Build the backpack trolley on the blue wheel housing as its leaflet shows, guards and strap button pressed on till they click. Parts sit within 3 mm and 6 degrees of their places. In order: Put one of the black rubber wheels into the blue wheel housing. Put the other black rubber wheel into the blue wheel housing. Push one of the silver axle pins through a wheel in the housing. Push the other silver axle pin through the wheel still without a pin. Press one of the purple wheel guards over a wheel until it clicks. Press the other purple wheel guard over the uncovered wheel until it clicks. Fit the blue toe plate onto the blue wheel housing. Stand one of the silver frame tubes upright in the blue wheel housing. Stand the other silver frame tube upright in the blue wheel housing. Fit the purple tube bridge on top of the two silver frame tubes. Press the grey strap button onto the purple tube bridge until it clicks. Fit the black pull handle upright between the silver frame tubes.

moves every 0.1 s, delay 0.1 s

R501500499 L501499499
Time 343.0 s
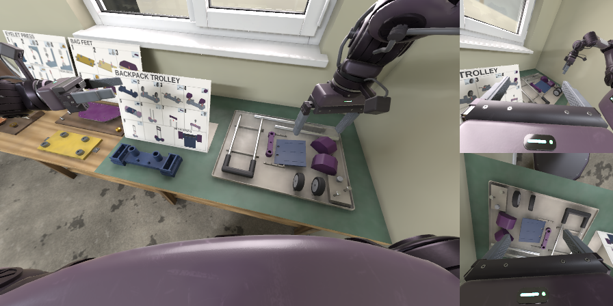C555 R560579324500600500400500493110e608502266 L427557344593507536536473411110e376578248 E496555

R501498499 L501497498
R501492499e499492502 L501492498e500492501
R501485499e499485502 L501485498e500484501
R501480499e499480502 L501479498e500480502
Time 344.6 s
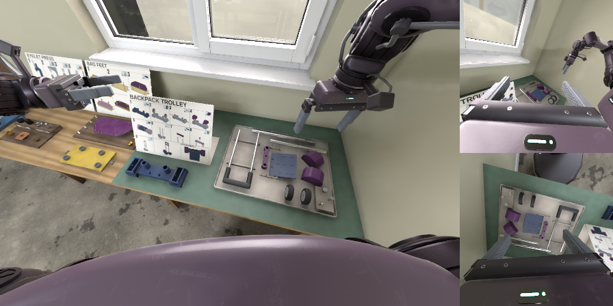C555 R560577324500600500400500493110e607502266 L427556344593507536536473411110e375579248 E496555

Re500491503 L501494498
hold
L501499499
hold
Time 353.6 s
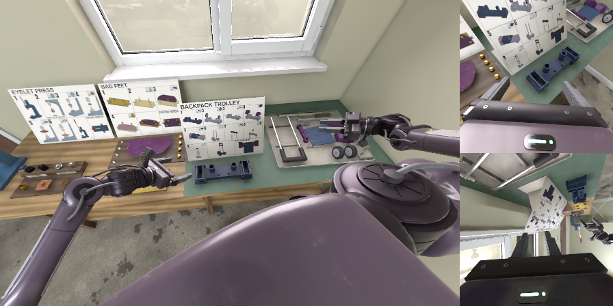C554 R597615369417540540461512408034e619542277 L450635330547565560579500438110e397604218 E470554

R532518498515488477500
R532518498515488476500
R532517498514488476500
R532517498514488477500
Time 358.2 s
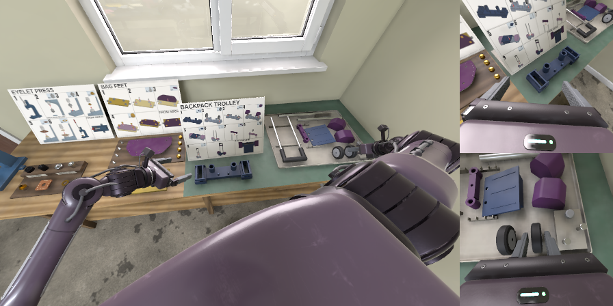C554 R663663375494582557599500510025e609571300 L449635330547565560579500438110e396604218 E470554

hold
hold
hold
R499491499
R498482500
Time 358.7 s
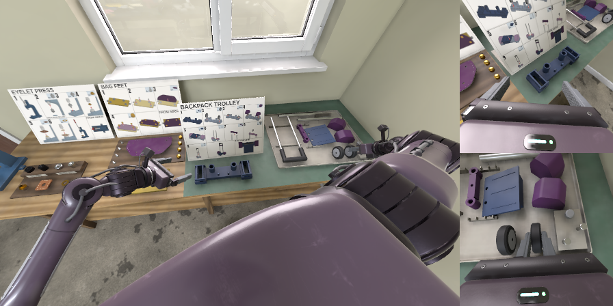C554 R663663375494582557599500510021e609571300 L449635330547565560579500438110e396604218 E470554

R495474505
R489471510
R479470520
R468471529
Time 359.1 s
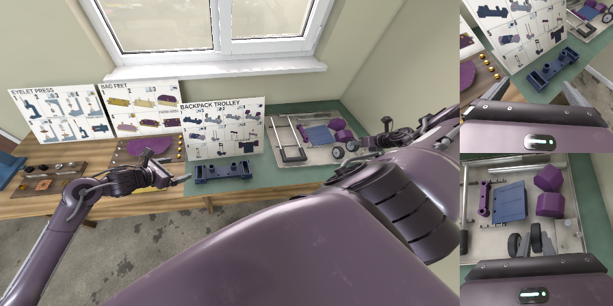C554 R660652379494582557600500510021e611554302 L449635330547565560579500438110e396604218 E470554

R459473529
R454476522
R449479515
R446482509
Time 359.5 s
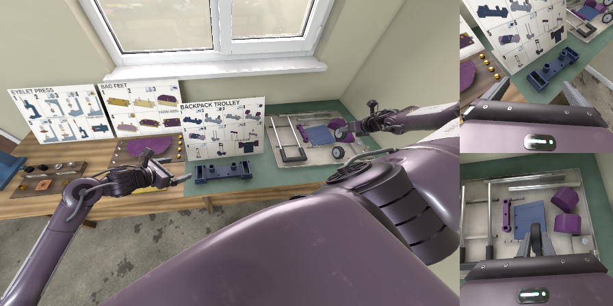C554 R641641391494582557599500510021e611539299 L450635330547565560579500438110e396604217 E470554

R444485503
R443488499
R443491495500499500500
R443493492
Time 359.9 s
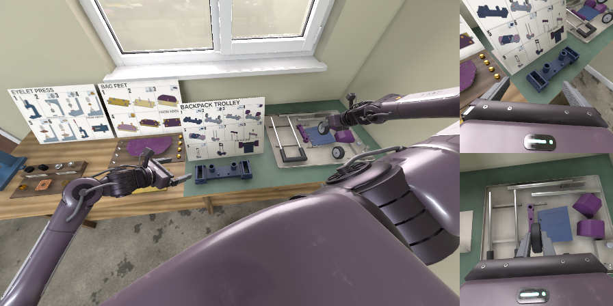C554 R617636392494582557599500510021e611529296 L450635330547565560579500438110e397604218 E470554

R443494489
R443495487
R443497485
R444499483
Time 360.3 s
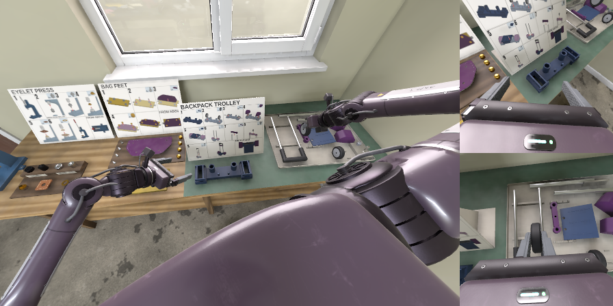C554 R591634388494582557599500511021e610525294 L450635330547565560579500438110e397604218 E470554

R445500480
R445501478
R446503476
R447504475
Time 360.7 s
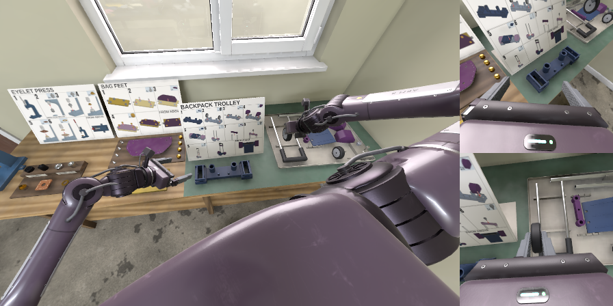C554 R567635379494582557599500511021e610527296 L450635330547565560579500438110e397604218 E470554

R449506473
R450507471500499500500
R451508469
R452509467
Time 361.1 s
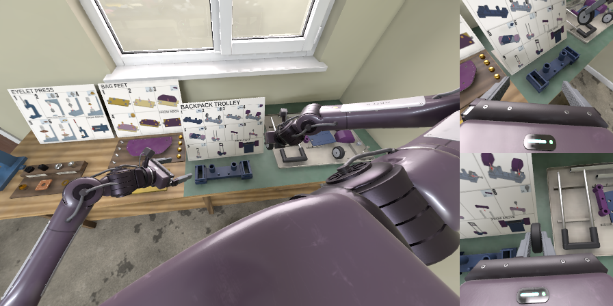C554 R545638367494582557599500512021e611538301 L450635330547565560579500438110e397604218 E470554

R453510466
R455511467
R463513472
R474515480
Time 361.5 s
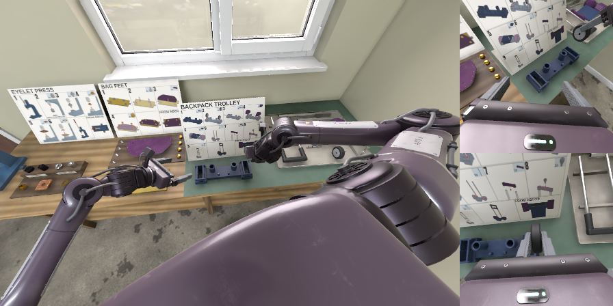C554 R525643353493582557599500512021e606563308 L450635330547565560579500438110e397604218 E470554

R486515489
R496514495
R500508498
R501503499
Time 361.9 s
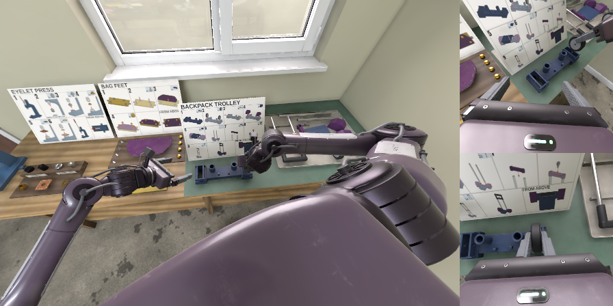C554 R520649349494582557599499512021e601574310 L450635330547565560579500438110e397604218 E470554

hold
hold
hold
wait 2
R501499498
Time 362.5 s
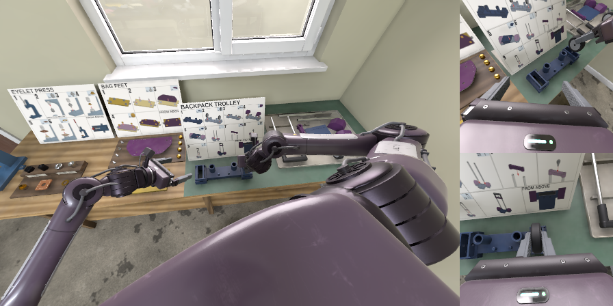C554 R520650350494582557599500512021e602574309 L450635330547565560579500438110e397604218 E470554

hold
hold
hold
R501502499
R502506499
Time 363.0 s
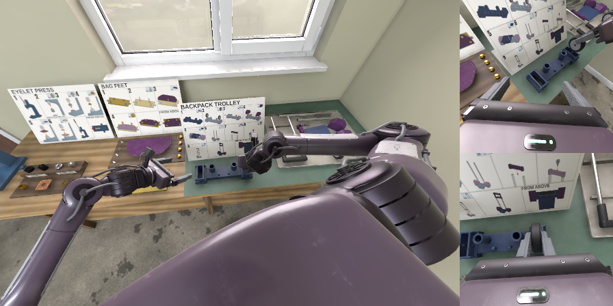C554 R520650349494582557599500512021e602573309 L450635330547565560579500438110e397604218 E470554

R501509499
R501512498500499501500
R500515498
R501518499
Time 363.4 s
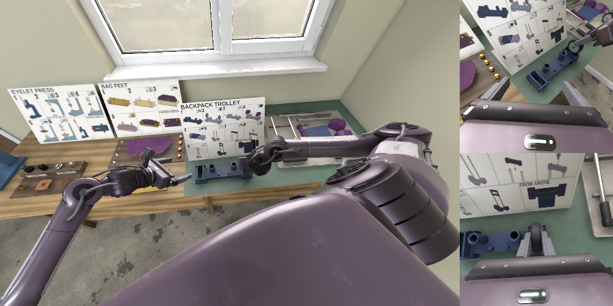C554 R520654349493582556599500512021e603573309 L450635330547565560579500438110e397604218 E470554

R500519499
R500517499
R500512498
R500507498
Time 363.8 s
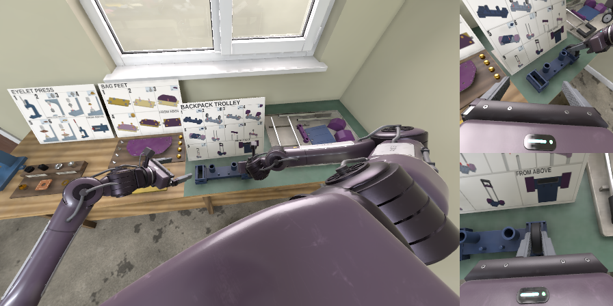C554 R521662350493582556599500512021e602574308 L450635330547565560579500438110e397604218 E470554

R500503498
hold
R500500499
hold
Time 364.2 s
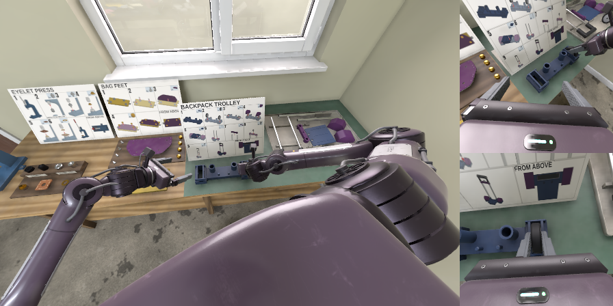C554 R521664349492582557599501512021e602575308 L450635330547565560579500438110e397604218 E470554

R500500499500500499512
hold
hold
hold
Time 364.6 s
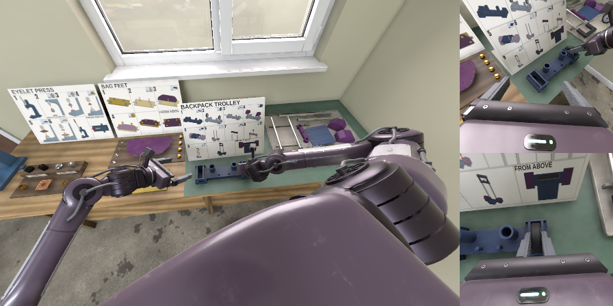C554 R521664349493582557599500513021e602576308 L450635330547565560579500438110e397604218 E470554

hold
hold
hold
hold
R500491498 L497501491502498499500
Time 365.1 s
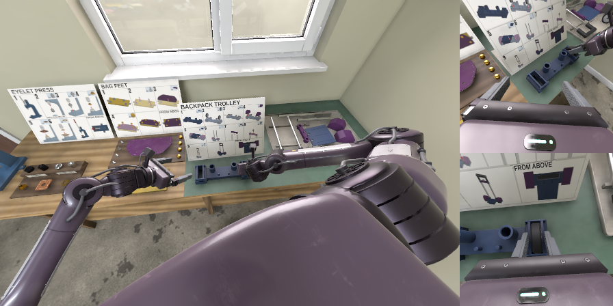C554 R521665349493582557599500513033e602576308 L450635330547565560579500438110e397604218 E470554

R501481497 L493503482504496498500
R503474496 L488506471506494497500
R507472499 L485508463508492496500
R525482509 L484508460509491495500
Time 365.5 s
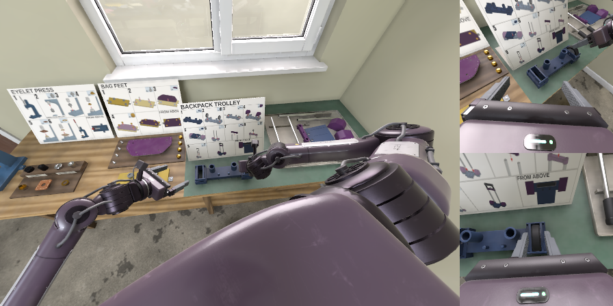C554 R522656349493582557599500513033e603572308 L446637321545559567583501444110e396604205 E470554

R544494520 L483508460509491495500e504482438
R554499525 L484509461509491496500e505477443
R557500524 L484509461509491496500
R558500522 L483509460510490495500
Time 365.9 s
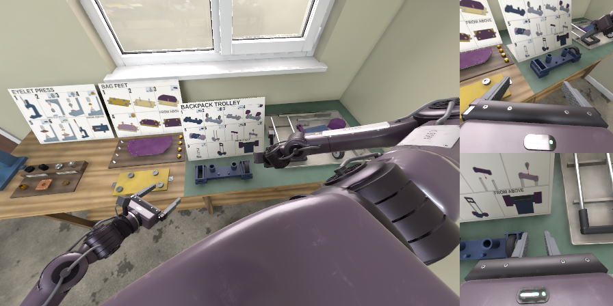C554 R541653358493582557599500512033e609554306 L439641304538547580590502456110e397596178 E470554

R557499519501501500500 L483509461509491495500
R558499517 L486507469507493496500
R559500515 L490504479505495498500
R560500513 L495503489503497499500
